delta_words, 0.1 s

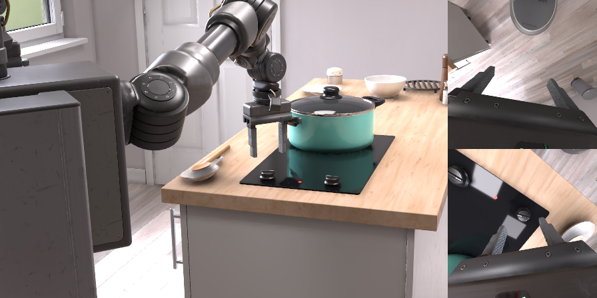R 91 512 1771, 0 100 0, -92 0 -40, 68. L -450 300 1403, 0 100 0, -92 0 -40, 110. Camera 588, -1 27 96, 100 3 0

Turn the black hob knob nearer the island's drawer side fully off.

R left 1 down 32 near 2 close 8 L right 0
